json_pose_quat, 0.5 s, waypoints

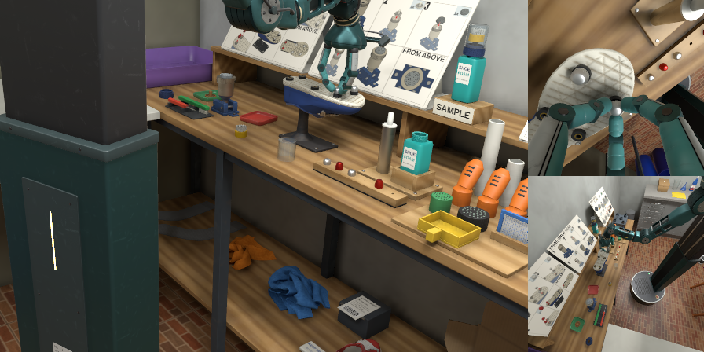R 596 -123 183, -8 1 -100, -99 6 9, 13, tips 0 -15 152, 14 8 152, -13 7 152. Base. Camera -696 -640 504, 81 44 -38, 50 -86 6
{"arm": {"position": [0.596, -0.123, 0.183], "rotation": [0.028, 0.685, -0.727, -0.032], "gripper": 0.013, "thumb": [0.000, -0.015, 0.152], "index": [0.014, 0.008, 0.152], "middle": [-0.013, 0.007, 0.152]}, "base": [0.000, 0.000, 0.000]}

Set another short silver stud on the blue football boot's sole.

{"arm": {"position": [0.596, -0.123, 0.181], "rotation": [0.031, 0.705, -0.707, -0.035], "gripper": 0.019, "thumb": [0.000, -0.017, 0.152], "index": [0.016, 0.009, 0.153], "middle": [-0.016, 0.009, 0.152]}}
